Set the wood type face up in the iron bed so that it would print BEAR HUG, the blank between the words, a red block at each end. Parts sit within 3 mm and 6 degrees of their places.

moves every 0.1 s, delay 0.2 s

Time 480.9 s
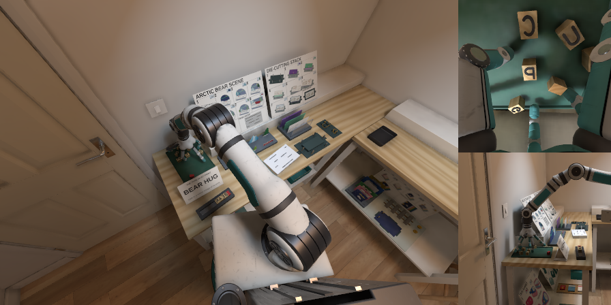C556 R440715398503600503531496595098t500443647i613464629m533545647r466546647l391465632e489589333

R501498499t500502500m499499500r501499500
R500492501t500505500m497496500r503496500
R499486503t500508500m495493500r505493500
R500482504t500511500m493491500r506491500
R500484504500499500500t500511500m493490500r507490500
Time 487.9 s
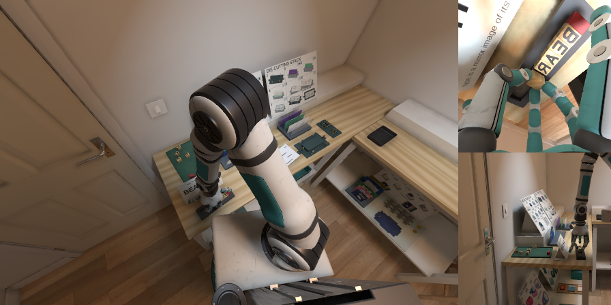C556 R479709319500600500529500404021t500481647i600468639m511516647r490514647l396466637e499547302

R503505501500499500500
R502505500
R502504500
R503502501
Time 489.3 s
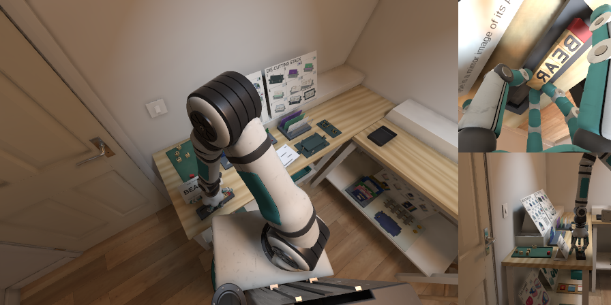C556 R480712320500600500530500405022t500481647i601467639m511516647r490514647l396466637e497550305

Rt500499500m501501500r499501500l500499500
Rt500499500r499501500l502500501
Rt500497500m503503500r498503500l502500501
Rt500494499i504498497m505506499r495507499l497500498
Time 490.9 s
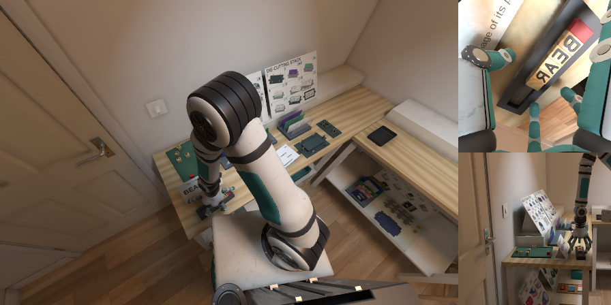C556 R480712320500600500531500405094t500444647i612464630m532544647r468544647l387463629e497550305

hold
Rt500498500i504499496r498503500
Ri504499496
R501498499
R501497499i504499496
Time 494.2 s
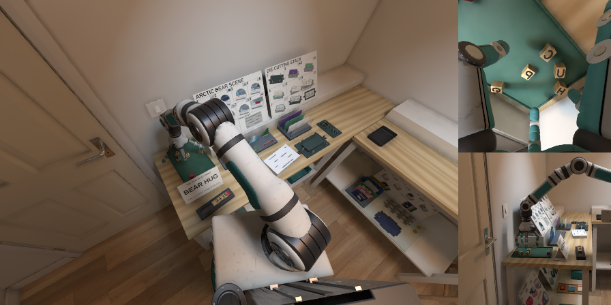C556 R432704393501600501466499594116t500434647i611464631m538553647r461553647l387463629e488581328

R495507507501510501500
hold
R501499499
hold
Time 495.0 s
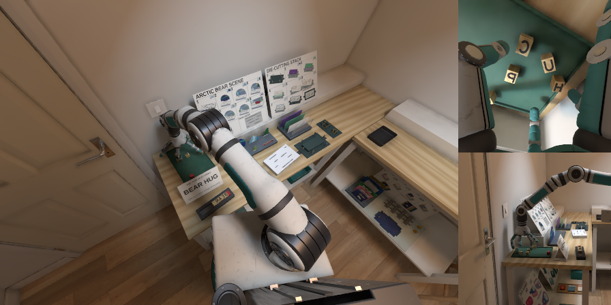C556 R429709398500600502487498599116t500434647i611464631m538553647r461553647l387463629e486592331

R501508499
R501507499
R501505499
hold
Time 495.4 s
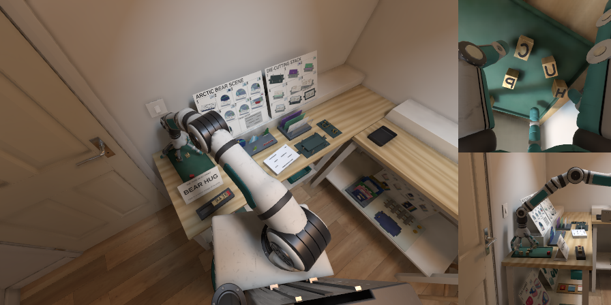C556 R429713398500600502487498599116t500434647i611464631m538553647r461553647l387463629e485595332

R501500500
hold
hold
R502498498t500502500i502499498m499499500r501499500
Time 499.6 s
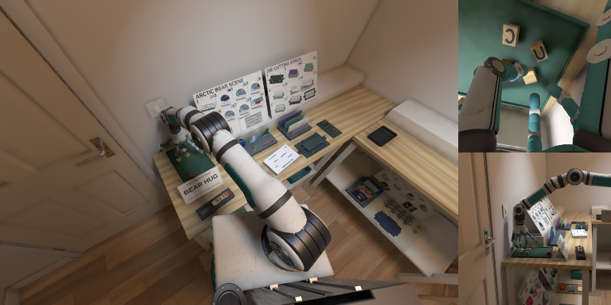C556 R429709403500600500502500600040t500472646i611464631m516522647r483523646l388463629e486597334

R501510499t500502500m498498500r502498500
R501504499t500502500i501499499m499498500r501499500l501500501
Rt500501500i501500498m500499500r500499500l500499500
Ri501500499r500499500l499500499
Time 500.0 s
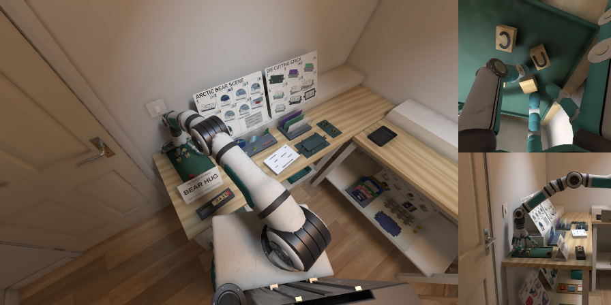C556 R429715403500600500502500600037t500474646i612464630m515521646r484521646l387464629e486602334

Rt500503499i499500500m498498499r502498499l501500500
Rt500501500i502499498m499499500r501500500l499500499
Rt500504500m497497500r503497500
Rt500503501m498497501
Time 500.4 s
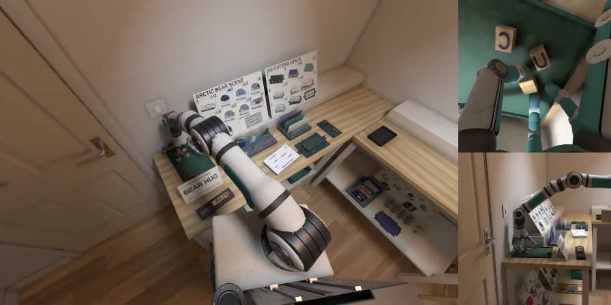C556 R429715403500600500502500600033t500476646i609464632m514519646r485520646l390464632e486602334

Rt500504501
Rt500504500m497496500r502496500
Rt500505500m497496500r502496501
hold
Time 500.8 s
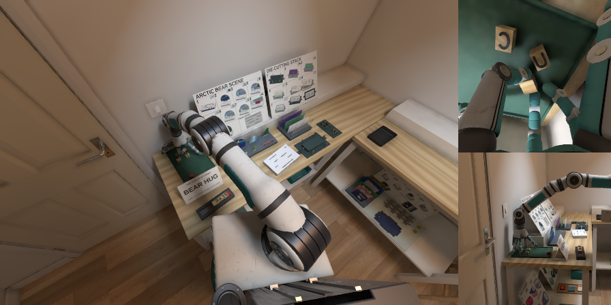C556 R429715403500600500502500600026t500479647i611464631m512517647r487518646l389464631e486602334

Rt500502499m499499499r501499499
R501498499t500503497i499501501m499498498r502497497l501500501
R501494499t500503498i497501502l502501502
R501488499t500505498i497501503m498497499r503495497l503501503
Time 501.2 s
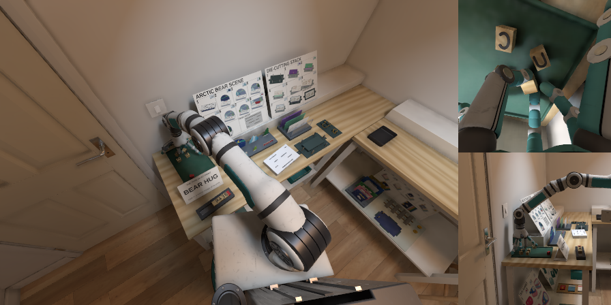C556 R429715403500600500502500600021t500482647i611464631m510513646r488517648l389464631e486602334

R501482499i498501502l503501503
R503478497500499500500
R507473486500493500500l502501502
R512470473500486500500
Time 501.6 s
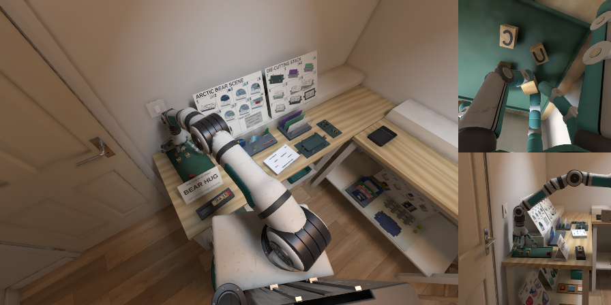C556 R429710403500600500502500600018t500483646i606466636m508511645r489517646l392465634e486599334

R516467461500480500500i499500500r502494498
R520468453499476500500
R522470448499471499500
R523472445500467499500t500504499i496501503
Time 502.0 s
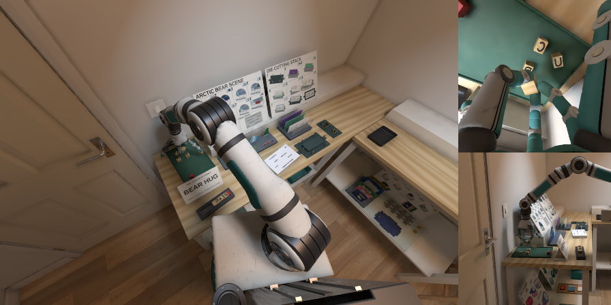C556 R434698391499600501479499598018t500483646i605466636m508510645r489517647l394466636e489580328

R524474443500463499500i495502504
R525477442499460499500
R525481441499458499500
R525484441499457500500
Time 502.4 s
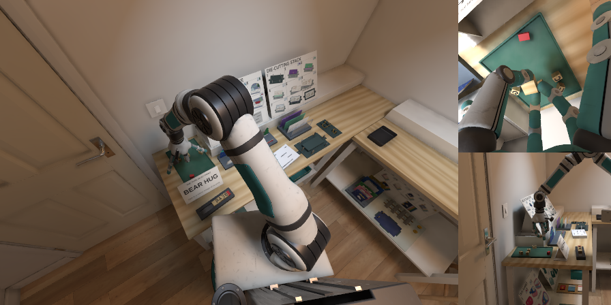C556 R443686367500600501434499575018t500483647i602467638m508510645r489517647l394466636e496558314

R525488440499456500500
R525493439499456499500
R525500439499457499500
R526506440499458499500
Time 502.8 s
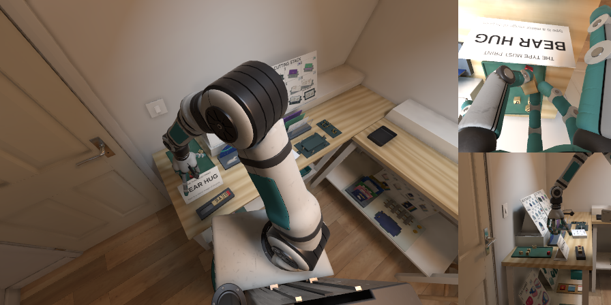C556 R453681342499600501402499520018t500483647i600468640m508510645r489517647l394466636e505543299

R525514442499459500500
R523522445499461500500
R520530452500463500500
R517536461500466500500
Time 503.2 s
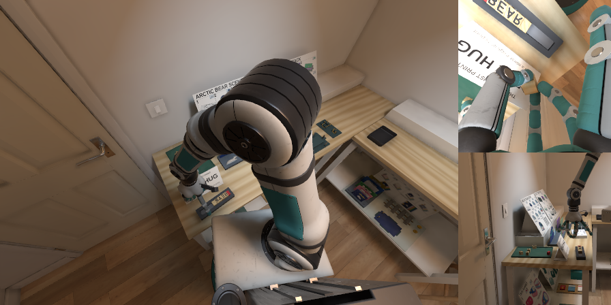C556 R463685317500600500409500460018t500483647i600468640m508510645r489517647l394466636e510537288

R516539470499472500500
R514537478499478500500
R509528488500487500500
R504518496
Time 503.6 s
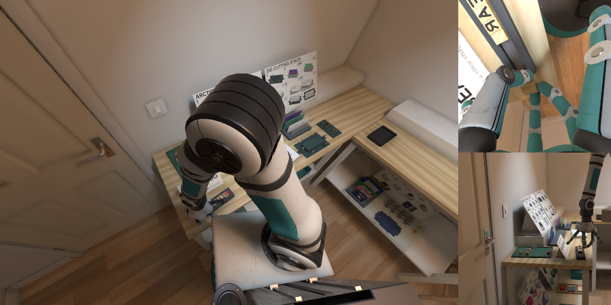C556 R470701301500600500437500423018t500483647i600468640m508510645r489517647l394466636e502540287

R501509500
R501503500
hold
hold
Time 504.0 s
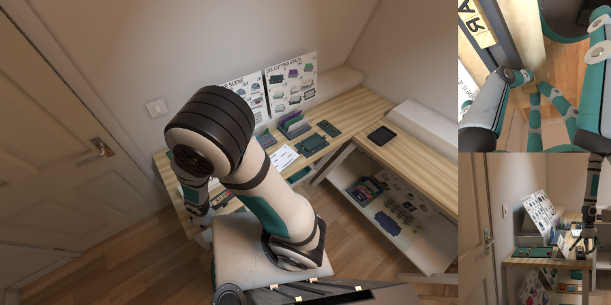C556 R472708299500600500443501418018t500483647i600468640m508510645r489517647l394466636e493546289

R501504500
R501508500
R501508500
R501505500
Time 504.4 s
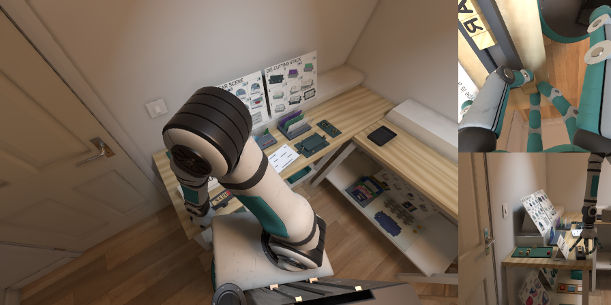C556 R472709300500600500443500418018t500483647i600468640m508510645r489517647l394466636e492547290

R501504499
R502503498
R502503497
R502504498
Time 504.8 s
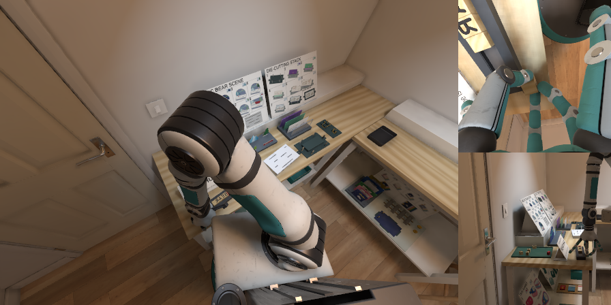C556 R472712299500600500442500418018t500483647i600468640m508510645r489517647l394466636e490549291

R502504499
R502504499
R501504500
R500503500
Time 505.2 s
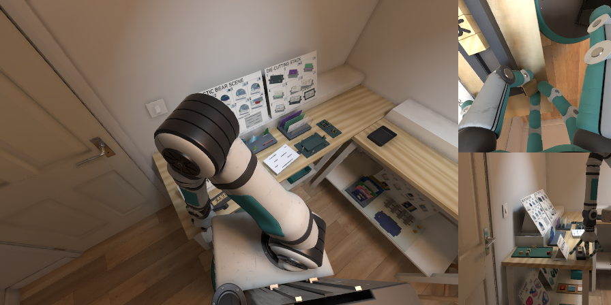C556 R472714299500600500442500418018t500483647i600468640m508510645r488517647l394466636e488550291

R500503501
R500503501
R500503501
R500502501
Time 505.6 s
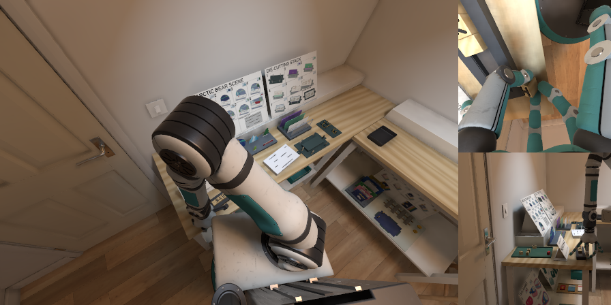C556 R472715299500600500442500418018t500483647i600468640m508510645r489517647l394466636e487552292

R500501501
R500501501
hold
hold
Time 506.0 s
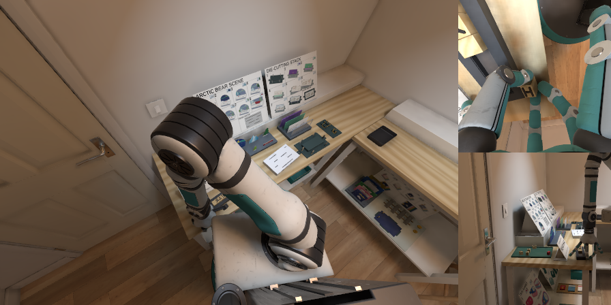C556 R472716299500600500442500418018t500483647i600468640m508510645r489517647l394466636e486553293

hold
R502499499
R503500498
R503501497
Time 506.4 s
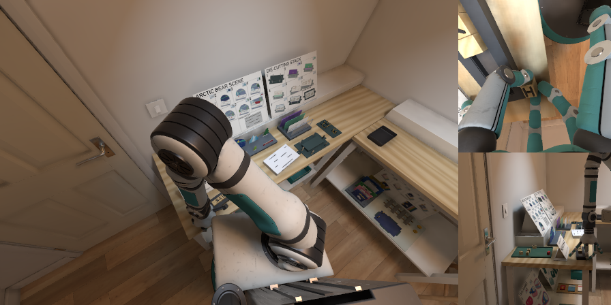C556 R472717299500600500442500418018t500483647i600468640m508510645r489517647l394466636e485553293

hold
hold
hold
Rt500502499r501497499
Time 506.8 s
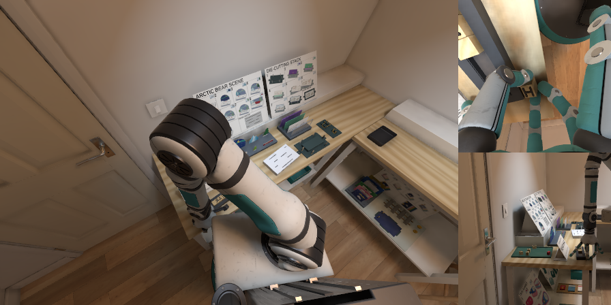C556 R472717299500600500442500418018t500483647i600468640m508510645r489517647l394466636e485554293

Rt500499500r500499500
Rm500501500r500501500
Rt500499500m501501500r499501500
Rm501502500
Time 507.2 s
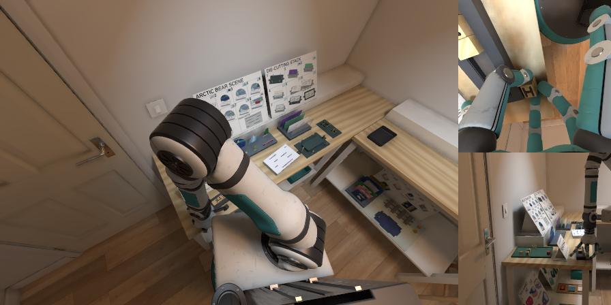C556 R472717299500600500442500418019t500482647i600468640m508510645r488517647l394466636e485553293

Rt500499500m502502500r499501500
Rt500495499i501500499m504505500r497504499
Rt500493499i507498495m505507501r496504499l496499497
Rt500495499i510497493m505507501l495498495
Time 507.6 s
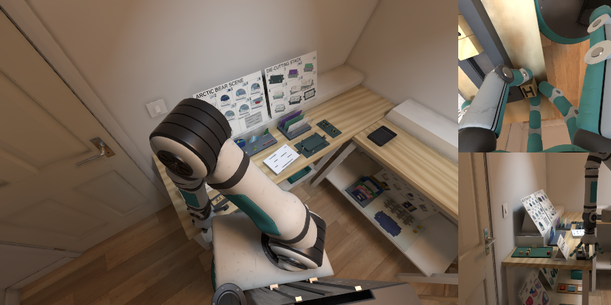C556 R472717299500600500442500418022t500481647i600468640m509512645r487519647l394466636e485554293

Ri510496492r499501500l496498496
R500498500i506497494m502503501r501499500l496499497
R499495501500501500500i503498496r501498500l497499498
R499493501500502500500i504499496l496499497
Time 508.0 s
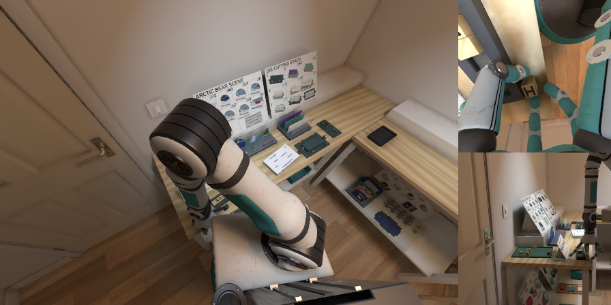C556 R472717299500600500442500418035t500475646i609465633m514519646r484522646l393465634e485554293

R499494501500502500500i504499496l497499497
R500496501i504499496l497499497
R500497501500501501500
hold
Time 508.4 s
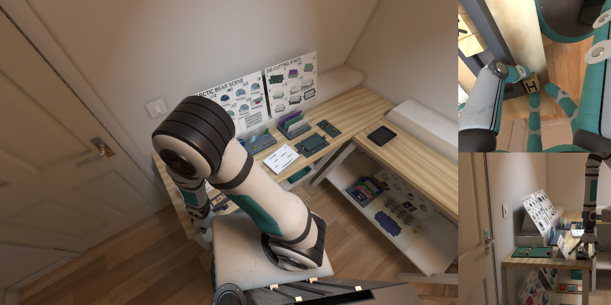C556 R472715299500600500441501420034t500475646i609465633m514520646r485520646l389464631e487552292

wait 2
R501500499t500503500m498498500r502498500
R501500499500499500500t500504500m497497500r503496500
Rt500504500m497496500
Rt500504500m497496500r503496500
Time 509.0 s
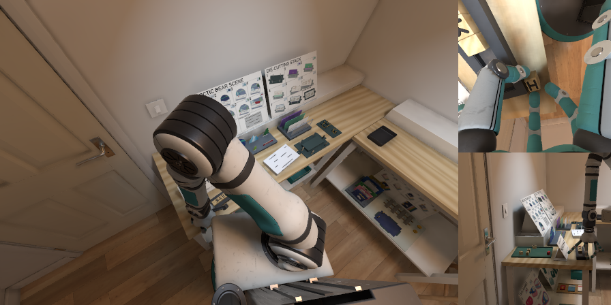C556 R471715299500600500440500420033t500475646i608465633m514520646r485520646l387464629e487551292

Rt500504500m497496500r503496500
Rt500504500m498496500r503496500
Rt500501499m499499499r501498499l501500501
Rt500503498i502500499m499499499r501497498l504501504
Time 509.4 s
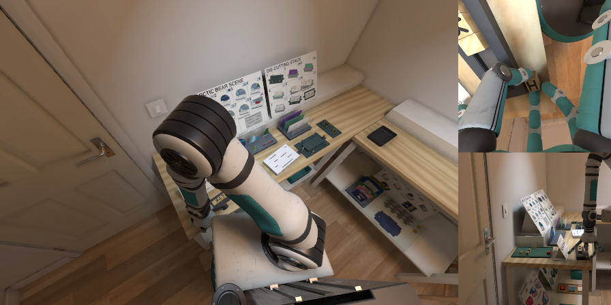C556 R471715299500600500441500419023t500480647i608465633m511515647r488516647l387464629e487552292

Ri499500500l506502505
R500499500t500505498i499500501m498497499r503495498
R500494500i497501502l504501503
R501487500i494502504l505502504
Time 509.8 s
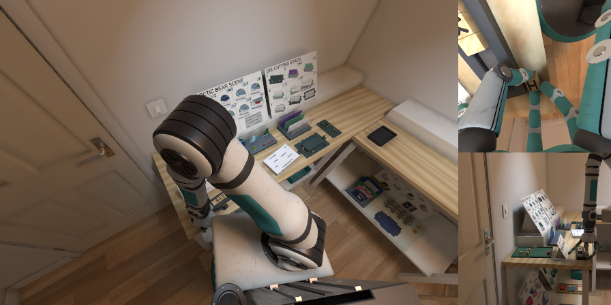C556 R471715299500600500441500419021t500481646i609465633m510514646r489516647l390464632e487552292

R502481500i496501503m499499499l506502505
R501477500500502500500t500504499i496501503m499500500l505502504
R501479505500511500500l502501501
R503483510499523500500l499500499
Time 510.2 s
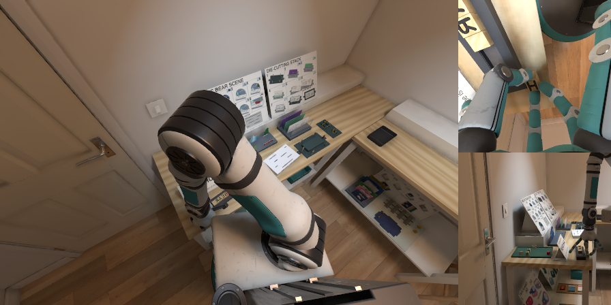C556 R472710299500600500441500419020t500481646i603466637m509512646r489516647l396466637e491548290

R504488514499536500500l500500499
R504491517500545500500
R505495519500549499500m498499499r503494497
R506499519500549500500i499501500l501500501
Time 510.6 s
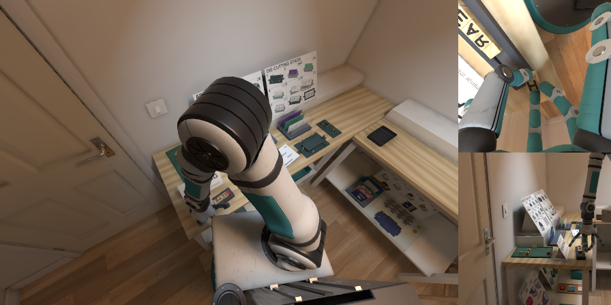C556 R472703303499600500418499442020t500482647i602467638m509513646r489516647l398467638e499543290

R506502519500549500500
R505504518501548500500i499501501
R505507515501540500500
R505509511500530500500
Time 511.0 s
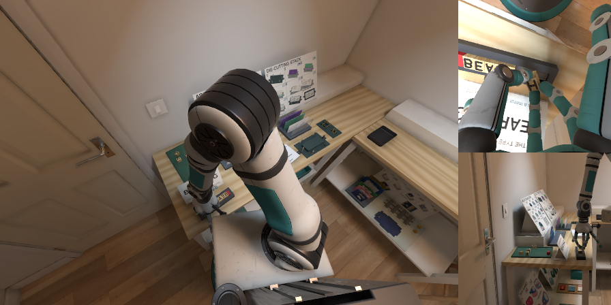C556 R474702311500600500401500511020t500482647i600468639m509513646r489516647l399467638e501543294

R503511506500517500500
R501512502
R501508499
hold
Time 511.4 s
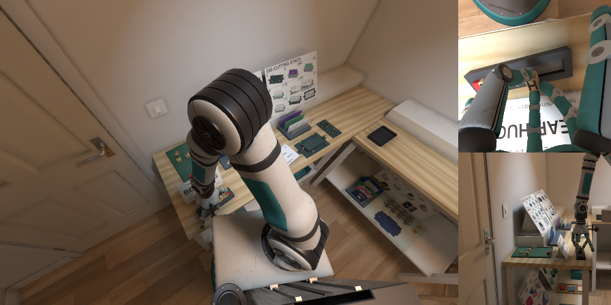C556 R475706316500600500416500554020t500482647i600468639m509513646r489516647l400468639e499546299

hold
hold
R502502501500501500500
R503504501500502500500
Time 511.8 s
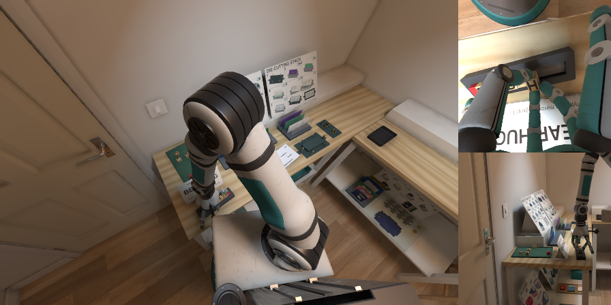C556 R475708316500600500416500555020t500482647i600468640m509513646r489516647l400468639e497547300

R502505501
R501504500m498500500
R502504500
R503503501
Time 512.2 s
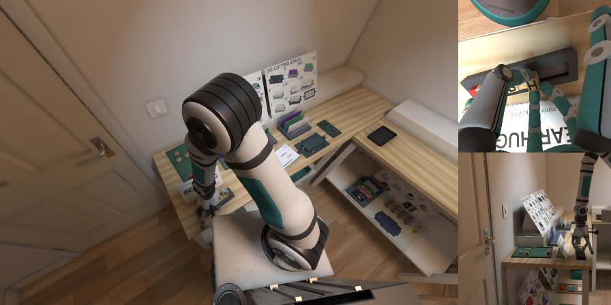C556 R476710316500600500417500556020t500482647i600468640m509513646r489516647l400468639e496549301

R503502501
R502502500
hold
R501501500t500503498i501499499m499500499l499500500
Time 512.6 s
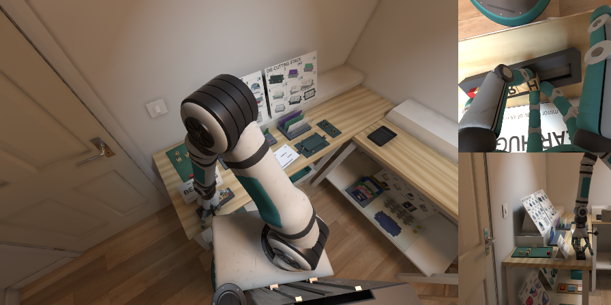C556 R476712317500600500417500556020t500482647i600468640m509513647r489516647l400468639e496550302

hold
hold
Rt500503499i499500500r502496498
Rt500501500i499500500m499500500r501499499
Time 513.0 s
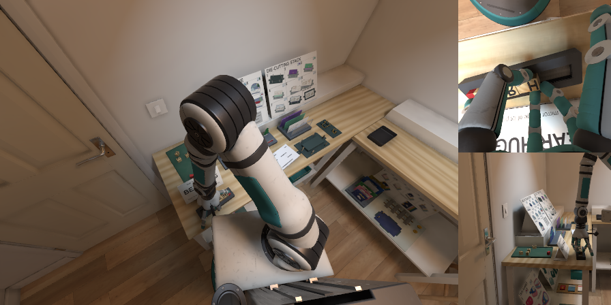C556 R476712317500600500417500556020t500482646i601467639m509513646r489516647l398467638e495550303

R502499500t500499500m500500501r499500500l499500499
Ri501500500m500501500r499501500
R501499500t500499500m500501500l500500499
Rt500499500m500501499r499501500
Rt500497500m501503500r498502500
Rt500494500i503499497m505508500r496504500l496498498
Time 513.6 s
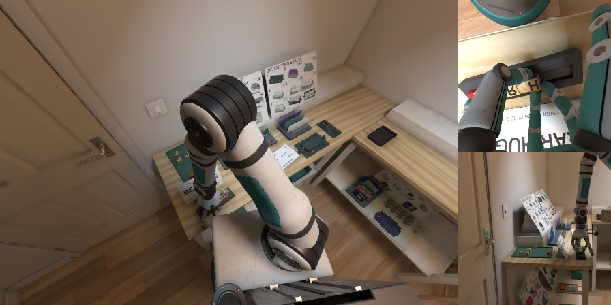C556 R477712317500600500417500556023t500480647i601467639m510514647r488518647l398467638e495550303

Rt500492500i507498494m507509500r495505500l493497495
Ri509497492m505507500r496504499l492497494
Ri508497493m503503500
Ri505498496l494498494
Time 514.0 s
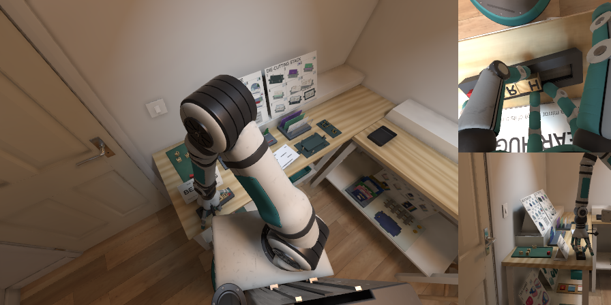C556 R477712317500600500417500556034t500475647i603467637m514520646r485521647l394466635e495550303

Rl496499496
R501499499i502500499l497499497
R501497499i502500499l496499496
R501494499l496499496
R501491500
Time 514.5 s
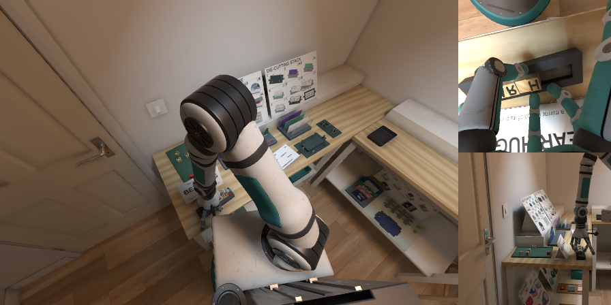C556 R477712317500600500417500556041t500471647i611464630m517523647r483523646l391464632e495550303

R501489500
R501485500500501500500
R498473502500505500500
R494461507500509500500
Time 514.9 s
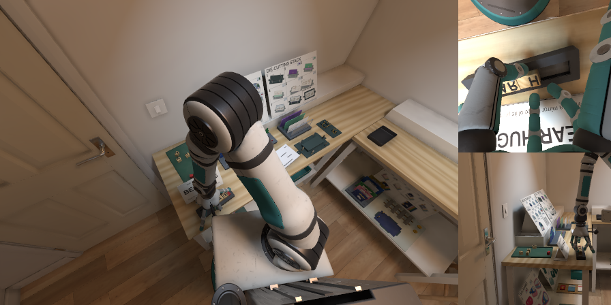C556 R476709317500600500417500556041t500471647i613464629m517523647r483523646l390464632e498548301

R486454518500513500500
R478455529500517500500
R470464540499520500500
R465476548499522500500
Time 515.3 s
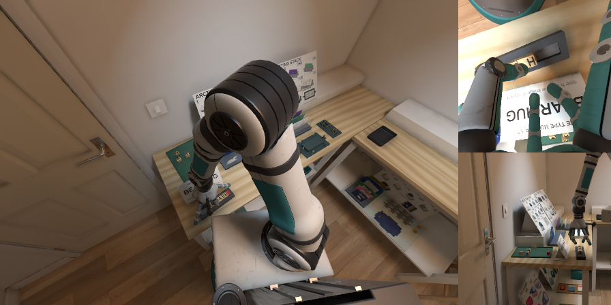C556 R473694321500600501425500566041t500471647i613464630m517523647r483523646l390465632e508539294

R463488552500524500500
R464496553501525500500
R464503553501526500500
R465508552500527500500
